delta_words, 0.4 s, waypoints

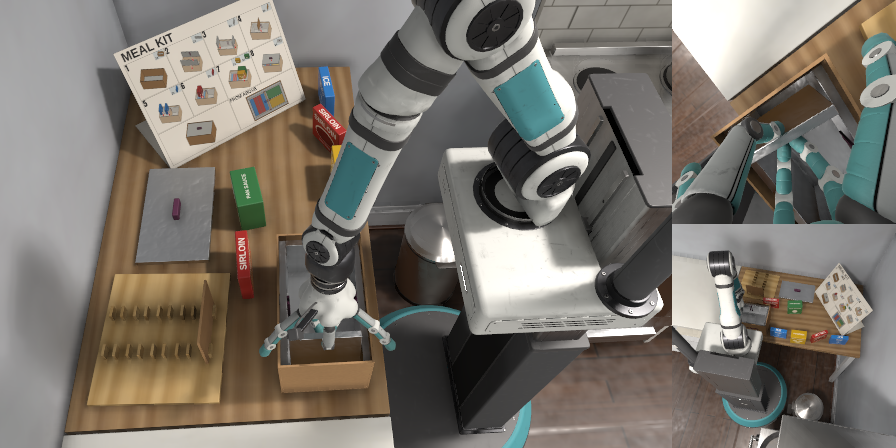R 13 961 402, -1 98 -22, -8 22 97, 12, tips 0 -13 147, 109 -35 131, 7 12 147, -8 12 146, -112 -36 130. Base. Camera 1112, 3 83 56, 100 -3 0

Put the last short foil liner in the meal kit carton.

R left 1 down 28 near 5 tipnear 7 close 12t500513492i500500500m497492496r502491496l500500500 B500500500
